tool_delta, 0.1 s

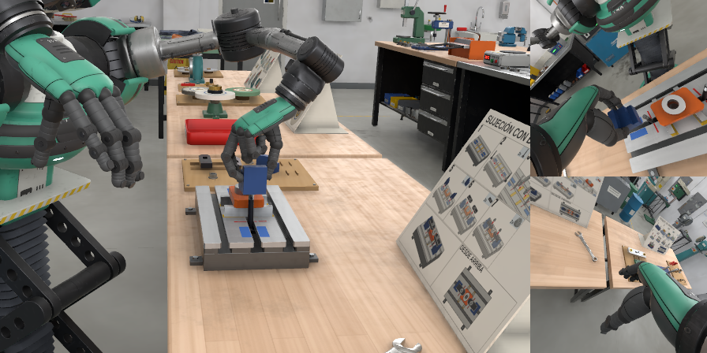R -183 179 656, 0 100 1, 93 0 -36, 96, tips 15 -12 123, 21 106 124, 4 106 125, -13 107 122, -28 104 102. L -10 295 1062, 0 100 0, 98 0 22, 34, tips 14 -22 124, 23 -70 125, 6 -70 125, -10 -43 56, -22 -42 51. Base. Camera 437, 1 27 96, 100 -4 0

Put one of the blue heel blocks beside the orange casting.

R500499500 L482496531500500508485t504464487i498518494m499517494r500500500l501501500 B500500500
